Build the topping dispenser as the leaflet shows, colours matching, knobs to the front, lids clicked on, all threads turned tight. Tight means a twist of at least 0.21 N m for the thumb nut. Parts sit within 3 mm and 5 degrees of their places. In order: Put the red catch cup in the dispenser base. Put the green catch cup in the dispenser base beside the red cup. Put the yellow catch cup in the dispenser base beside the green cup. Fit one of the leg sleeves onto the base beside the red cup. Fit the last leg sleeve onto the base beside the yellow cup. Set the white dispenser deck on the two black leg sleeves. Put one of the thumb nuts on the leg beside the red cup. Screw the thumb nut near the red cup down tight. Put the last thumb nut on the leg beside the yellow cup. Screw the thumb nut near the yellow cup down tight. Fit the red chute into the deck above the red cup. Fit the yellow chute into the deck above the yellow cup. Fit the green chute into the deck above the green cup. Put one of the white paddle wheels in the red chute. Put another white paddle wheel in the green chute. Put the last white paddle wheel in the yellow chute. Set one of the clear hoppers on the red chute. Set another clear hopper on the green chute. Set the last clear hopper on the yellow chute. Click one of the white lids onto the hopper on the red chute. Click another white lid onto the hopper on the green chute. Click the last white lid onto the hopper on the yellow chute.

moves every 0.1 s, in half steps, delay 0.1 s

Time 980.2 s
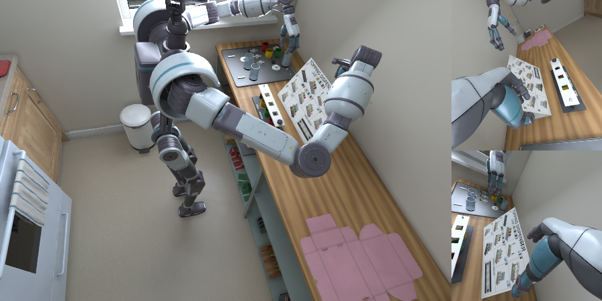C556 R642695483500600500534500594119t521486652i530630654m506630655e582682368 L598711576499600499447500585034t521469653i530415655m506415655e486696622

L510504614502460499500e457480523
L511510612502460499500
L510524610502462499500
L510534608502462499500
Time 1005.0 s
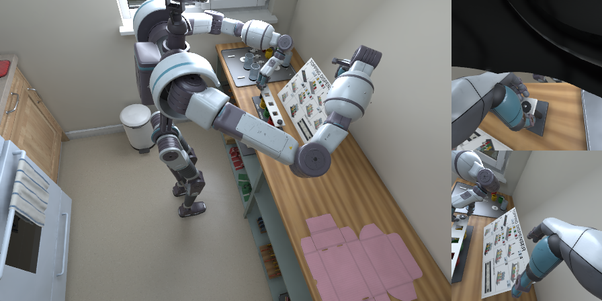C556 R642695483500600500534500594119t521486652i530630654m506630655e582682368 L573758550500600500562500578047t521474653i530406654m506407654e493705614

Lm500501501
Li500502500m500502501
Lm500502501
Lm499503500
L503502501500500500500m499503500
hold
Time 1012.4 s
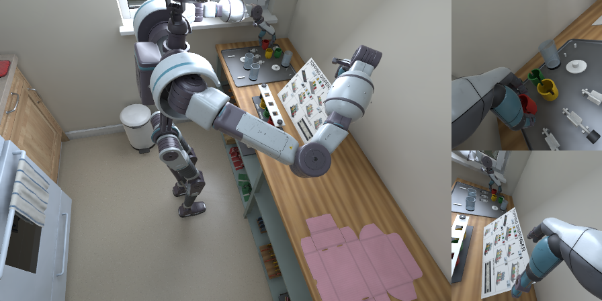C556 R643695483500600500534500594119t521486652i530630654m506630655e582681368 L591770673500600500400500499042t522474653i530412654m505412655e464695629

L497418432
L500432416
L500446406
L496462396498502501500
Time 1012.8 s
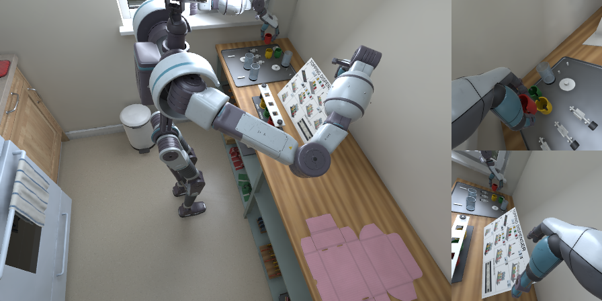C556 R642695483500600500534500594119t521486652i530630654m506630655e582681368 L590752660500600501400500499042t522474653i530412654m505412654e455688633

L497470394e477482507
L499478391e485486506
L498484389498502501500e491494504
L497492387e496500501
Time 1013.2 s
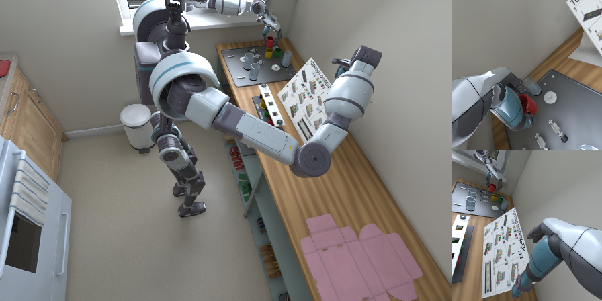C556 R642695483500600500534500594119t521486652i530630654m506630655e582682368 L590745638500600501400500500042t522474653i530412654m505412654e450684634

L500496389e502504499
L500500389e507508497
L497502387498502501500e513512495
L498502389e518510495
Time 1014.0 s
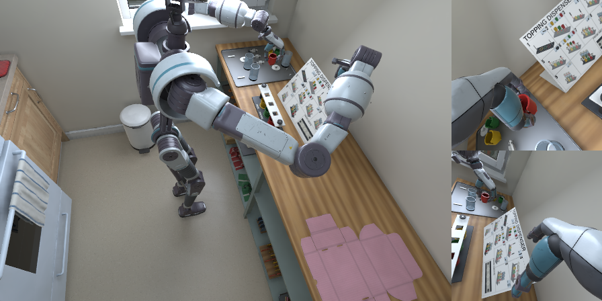C556 R642695483500600500534500594119t521486652i530630654m506630655e582682368 L588745590500600500400500502042t522474653i530412654m505412654e454689633

L497504387498502501500
L497504387
L498502389
L498500389500502500500
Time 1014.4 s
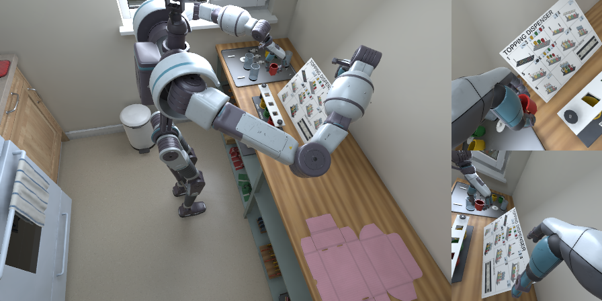C556 R642695483500600500534500594119t521486652i530630654m506630655e582681368 L588745566500600500400500502042t522474653i530412654m505412654e463694629

L498502389t500483496i499510498m501507498e563528474
L498502389
L498502389
L498502389500502500500
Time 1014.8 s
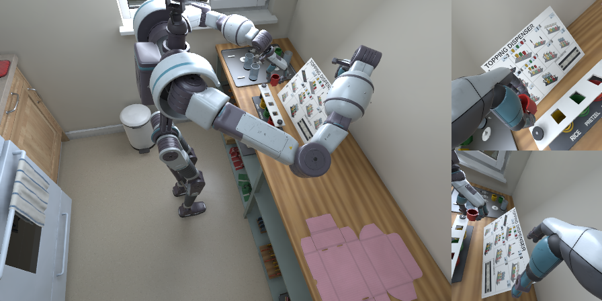C556 R642695483500600500534500594119t521486652i530630654m506630655e582682368 L587746543500600500400500503042t522474653i530412654m505412654e476701624

L495502388e574532452
L495502388e574530448
L498502389e576530441
L498504389500502500500e573532435
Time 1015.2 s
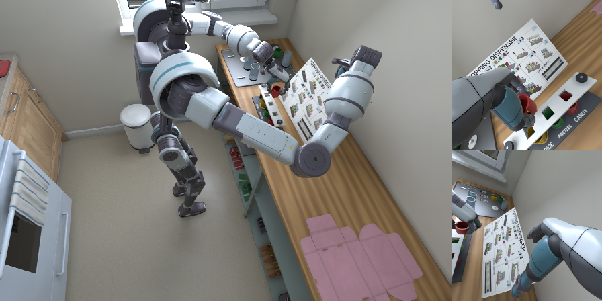C556 R642695483500600500534500594119t521486652i530630654m506630655e582682368 L586746519500600500400500504042t522474653i530412654m505412654e492708614

L497508394e569532435
L498514417e550526446
L499520447
L498514477
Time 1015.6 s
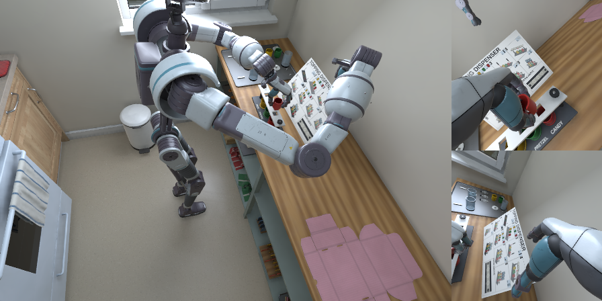C556 R643695483500600500534500594119t521486652i530630654m506630655e582682368 L586748498500600500400500505042t522474653i530412654m505412654e506715601

hold
hold
hold
L500502500497502497500
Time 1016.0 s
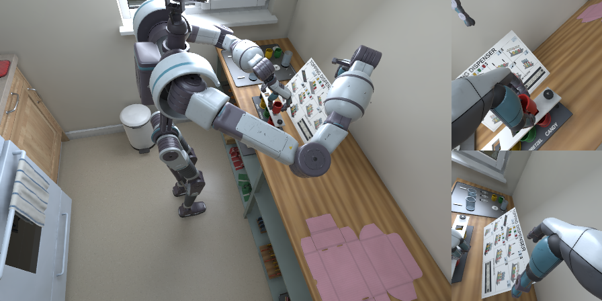C556 R642695483500600500534500594119t521486652i530630654m506630655e582681368 L586749495500600500400500504042t522474653i530412654m505412654e507716598

L498504501495502491500
L495506504492502484500
L491506505489504478500
L491506505491504482500
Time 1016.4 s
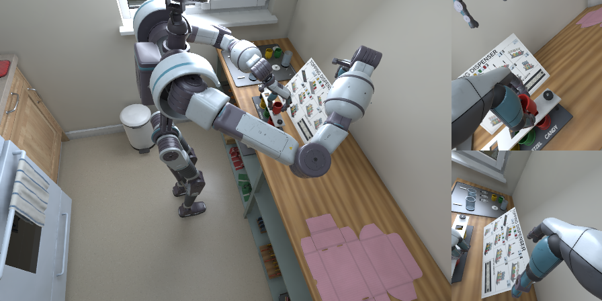C556 R643695483500600500534500594119t521486652i530630654m506630655e582681368 L586750495506600496400506506042t522474653i530412654m505412654e502718600

L493506503493502488500
L500508500
L500512500
L495508504
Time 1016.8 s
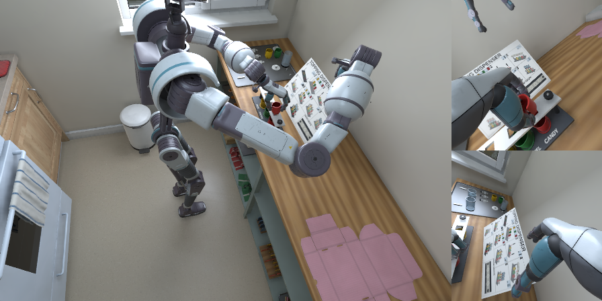C556 R642695483500600500534500594119t521486652i530630654m506630655e582681368 L585751496516598491402516507042t522474653i530412654m505412654e495721603

L490504508
L495502504505500507500
L503506497510500515500
L508510493512500521500t499484497e554480479
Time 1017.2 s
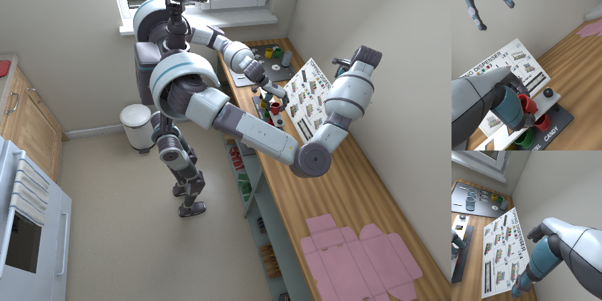C556 R642695483500600500534500594119t521486652i530630654m506630655e582681368 L584752496515599492401515507042t522474653i530412654m505411655e495721604

L510510492512500521500
L509510495508500514500
L505510496
L502514499
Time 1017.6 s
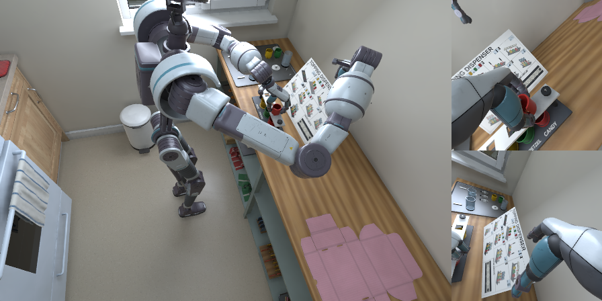C556 R643696483500600500534500594119t521486652i530630654m506630655e582682368 L586755495502600500400502508042t521474653i530412654m505411655e504718600

L500516500
L500512500
hold
hold
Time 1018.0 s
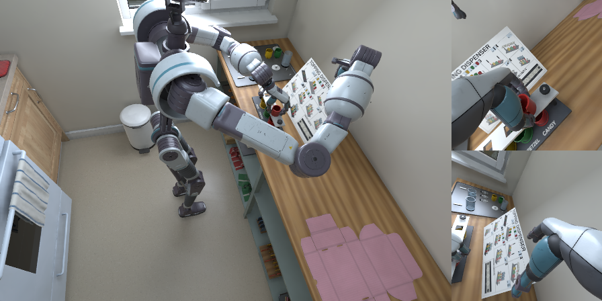C556 R642695483500600500534500594119t521486652i530630654m506630655e582682368 L586757495502600500400502508042t521474653i530412654m505411654e503719599

hold
Lt501487498i500508499m501506499
Lt500496500i500503500m500502500
Lt500501500i500499500m500499500
hold
Li500499500m500499500
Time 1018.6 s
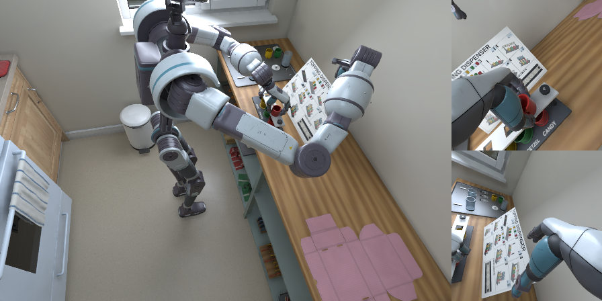C556 R642695483500600500534500594119t521486652i530630654m506630655e582682368 L586757495502600500400502508045t521476653i530411655m505410655e504719599

Lt500501500i500499500m500499500
Lt500503500i500497500m500497500
Lt500506500i500493500m500493500
Lt501505500m500495500
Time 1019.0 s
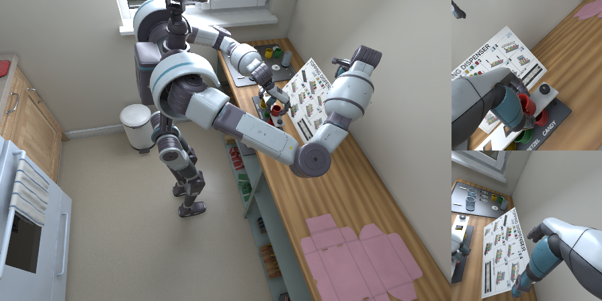C556 R642695483500600500534500594119t521486652i530630654m506630655e582682368 L586757495502600500400502508049t520478653i530409655m505408655e503720599

Lt501502500
L500496500i500499500
L500482500
L501464502t500501500i500499500m500498500
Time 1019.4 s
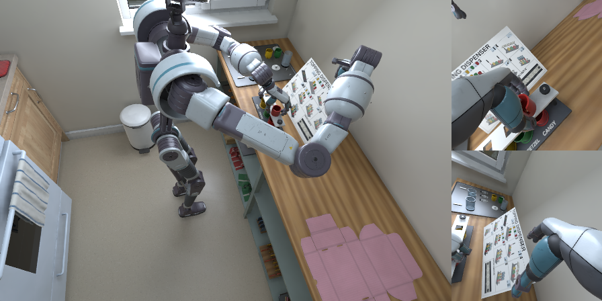C556 R642695483500600500534500594119t521486652i530630654m506630655e582682368 L586757495502600500400502508057t521481653i530404655m505404655e503720599

L502444510500502500500t500502501i500498500m500497500
L503438525501504502500e504460522
L504458561501508502500t500501500e474456549
L505486597500512500500e439458569
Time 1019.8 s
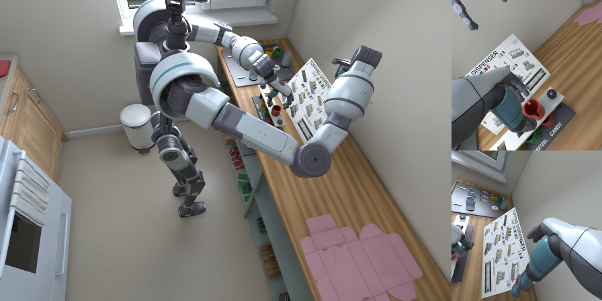C556 R643695483500600500534500594119t521486652i530630654m506630655e582682368 L586745499502600500401502510061t521483654i530402655m505401655e505714601

L504506616500514500500e418464575
L507506617500514500500e415462567
L506508616498512501500e417462558
L506510614498512501500e421462552
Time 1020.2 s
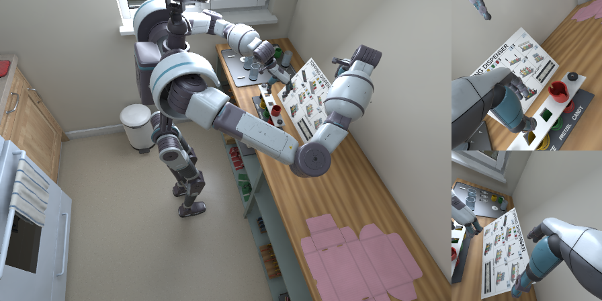C556 R642695483501600500534500594119t521486652i530630654m506630655e582682368 L587746523501600501402501520061t521483653i530402655m505401655e490706616

L505512612500514500500
L510508614500514500500
L508508615500514500500
L506510616500512500500
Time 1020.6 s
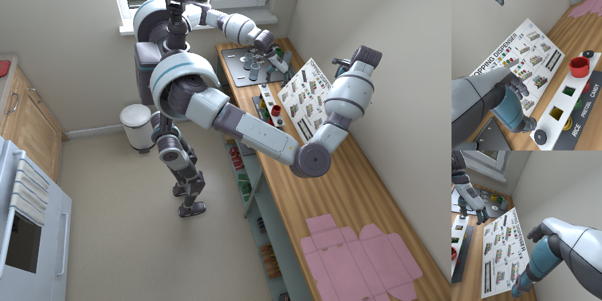C556 R643695483500600500534500594119t521486652i530630654m506630655e582682367 L589748547501600500405501530061t521483653i530402655m505401655e474698625

L506510614500512500500
L506510614500514500500
L507510613500514500500e467472515
L507510613501512502500
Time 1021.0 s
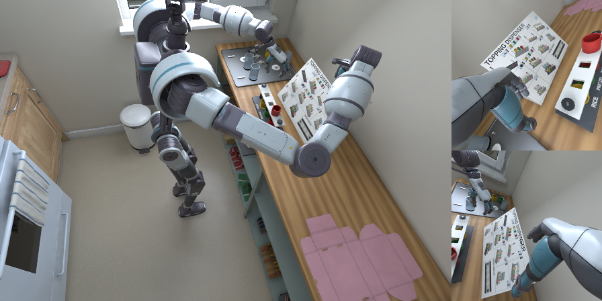C556 R642695483500600500534500594119t521486652i530630654m506630655e582682368 L590750571501600500408501540061t521483653i530402655m505401655e463692630

L507508613501512502500
L506510616500514500500
L506510616502514499500
L506510614502514499500
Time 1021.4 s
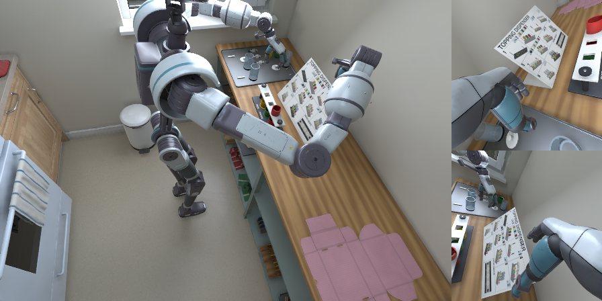C556 R642695483500600500534500594119t521486652i530630654m506630655e582682368 L592752595501600499413501549061t521483653i530402655m505401655e459689632

L507510611501514502500
L507510613501512502500e520500496
L507510613503512501500e526500494
L506510616503514501500e533504491
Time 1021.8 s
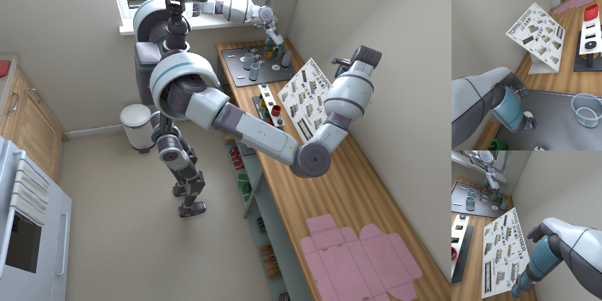C556 R642695483500600500534500594119t521486652i530630654m506630655e582682368 L593754619500600499418501557061t521483653i530402655m505401655e461690631

L507512611503514501500e544506487
L507514611503514501500e554506485
L509522610503514501500e567506478
L507538600503512501500e579510471
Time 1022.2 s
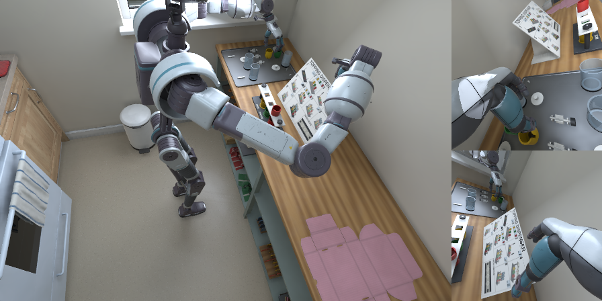C556 R642695483501600500534500594119t521486652i530630654m506630655e582681368 L594756643501600499424501565061t521483653i530402655m505401655e470691629

L505544569503508501500e565510473
L503542535503506501500
L498532511
hold
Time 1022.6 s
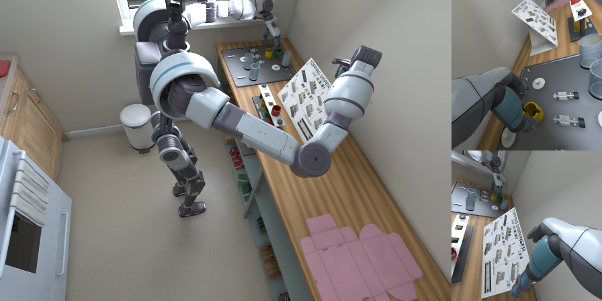C556 R643696483500600500534500594119t521486652i530630654m506630655e582681368 L595765656500600498429501570061t521483653i530402655m505401655e484693623

L500498500
hold
hold
hold
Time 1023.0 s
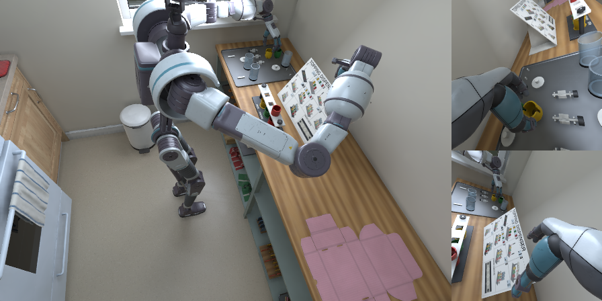C556 R642695483500600500534500594119t521486652i530630654m506630655e582681368 L595766656500600500429500570061t521483653i530402655m505401655e484694623

L503500501
hold
hold
hold
L500514500
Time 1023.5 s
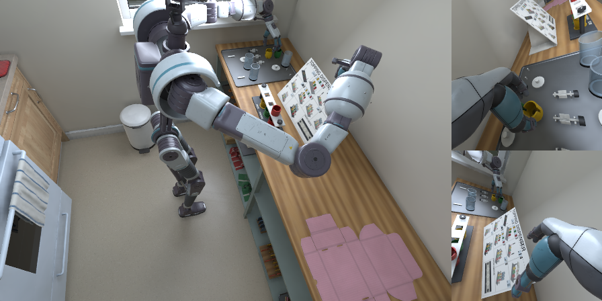C556 R642695483500600500534500594119t521486652i530630654m506630655e582682368 L595766656500600500429500570061t521483653i530402655m505401655e485694623

L500530500
L500542500
L501546502
L500542500
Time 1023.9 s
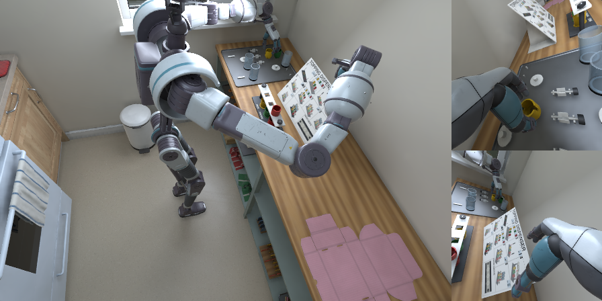C556 R642695483500600500534500594119t521486652i530630654m506630655e582682368 L595771656500600500429500570061t521483653i530402655m505401655e486696621

L500534500
L500518500502498499500
hold
L498500501
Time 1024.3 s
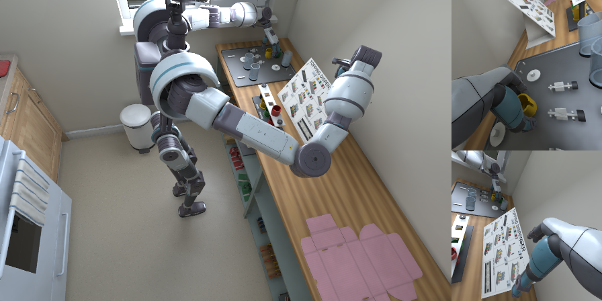C556 R643695483500600500534500594119t521486652i530630654m506630655e582682368 L596778656500600500428500570061t521483653i530402655m505401655e488699619

Lt500498500i500502500m500502500
Lt500495500i500505500m500506500
Lt500495500
Lt500495500i500505500m500506500
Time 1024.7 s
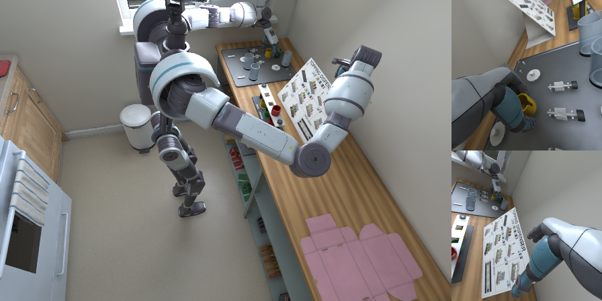C556 R642695483500600500534500594119t521486652i530630654m506630655e582682368 L595778656500600500428500569057t521481653i530404655m505403655e488699619

Lt500496500i500505500m500506500
Lt500496500i500505500m500506500
Lt500496500i500505500m500506500
Lt500501500i500505500m500501500
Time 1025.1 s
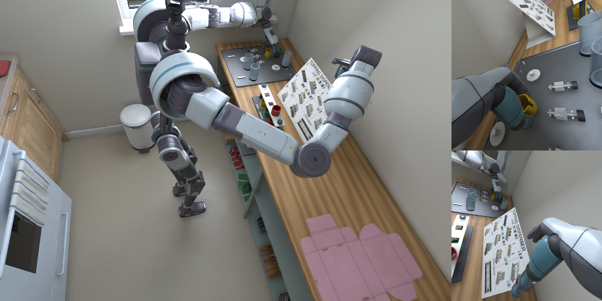C556 R642695483500600500534500594119t521486652i530630654m506630655e582682368 L595778656500600500428500569045t521476653i530410655m505411655e488699619

Lt500498499i500502499m501502499
Lt500490499i500505499m501504499
Lt501482497i499508498m500505498
Lt501481497i499510498m500506498
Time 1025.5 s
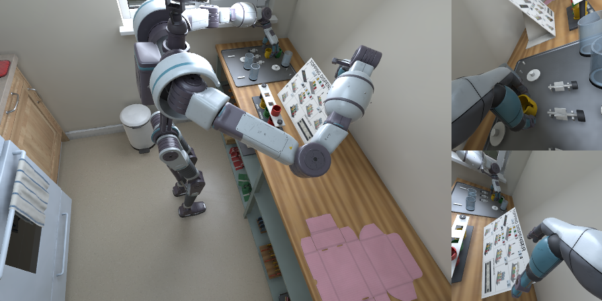C556 R642695483500600500534500594119t521486652i530630654m506630655e582682368 L595778656500600500428500569043t521476653i530413654m506412655e488699619

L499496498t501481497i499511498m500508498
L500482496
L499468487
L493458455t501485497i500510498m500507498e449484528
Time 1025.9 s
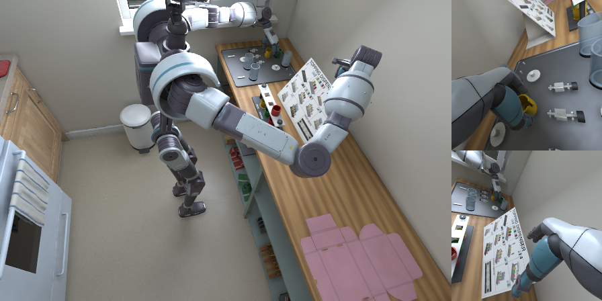C556 R643695483500600500534500594119t521486652i530630654m506630655e582682368 L595777656500600500428500569041t521474653i530413655m505412655e487699620

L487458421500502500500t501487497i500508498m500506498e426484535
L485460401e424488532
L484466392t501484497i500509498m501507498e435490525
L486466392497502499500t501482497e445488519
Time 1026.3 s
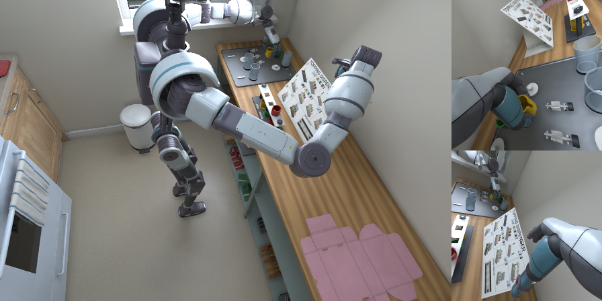C556 R642695483500600500534500594119t521486652i530630654m506630655e582682368 L593768642500600501429499570041t522475653i530414654m505413655e474696626

L487466394t501481497i500510498m501507498e456488515
L485468394e466488513
L485468394496502501500m500508498e472488511
L487466394
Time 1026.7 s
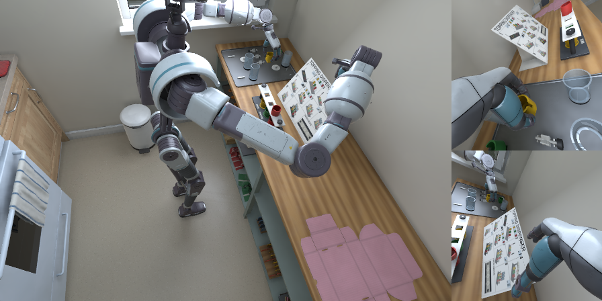C556 R643695483500600500534500594119t521486652i530630654m506630655e582682368 L590761619500600501429499570041t522474653i530414654m506413655e463693630

L487466394497502499500
L487468394
L485468396498502501500
L485468396498502501500e503490501
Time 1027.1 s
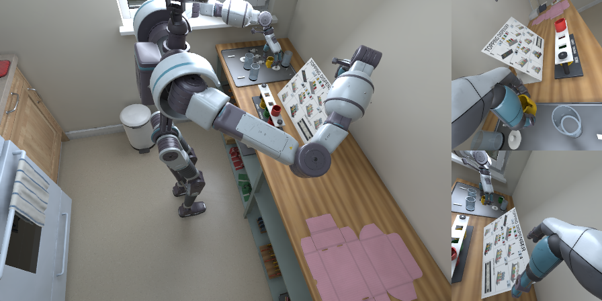C556 R643695483500600500534500594119t521486652i530630654m506630655e582682368 L587754597500600501430500571041t522474653i530414654m505412655e459691631

L485468394e507490502
L485466394498502501500e511494500
L484470392e518500497
L487466396497502499500
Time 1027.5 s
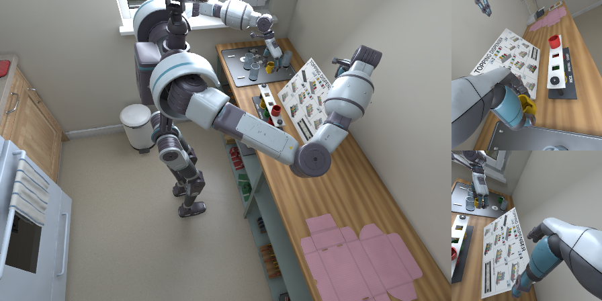C556 R642695483500600500534500594119t521486652i530630654m506630655e582682368 L583748574500600501431499572041t522474653i530414654m505412655e461689632

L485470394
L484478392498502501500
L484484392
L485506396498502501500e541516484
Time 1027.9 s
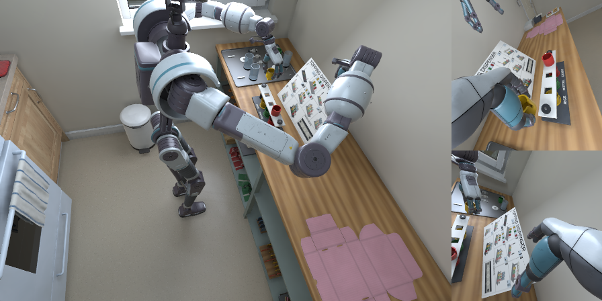C556 R642695483500600500534500594119t521486652i530630654m506630655e582682368 L580741552500600500431500573041t522474653i530414654m505412655e467690630

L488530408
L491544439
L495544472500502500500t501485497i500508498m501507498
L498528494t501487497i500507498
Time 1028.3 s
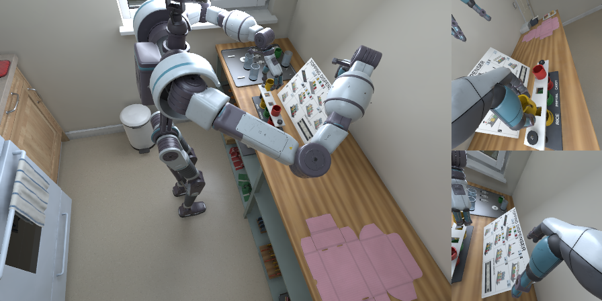C556 R643695483500600500534500594119t521486652i530630654m506630655e582682368 L577746533500600500432500573041t522474653i530414654m505412655e474695626

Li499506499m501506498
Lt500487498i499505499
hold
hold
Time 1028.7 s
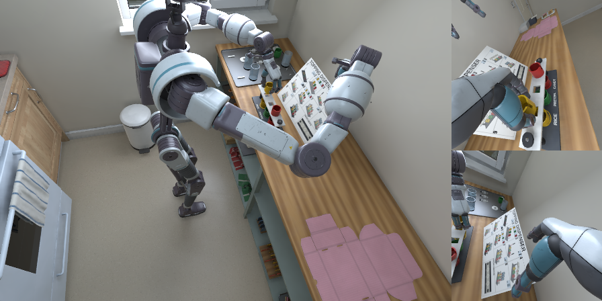C556 R642695483500600500534500594119t521486652i530630654m506630655e582682368 L577749532500600500432500574041t522474653i530414654m506412655e474697626

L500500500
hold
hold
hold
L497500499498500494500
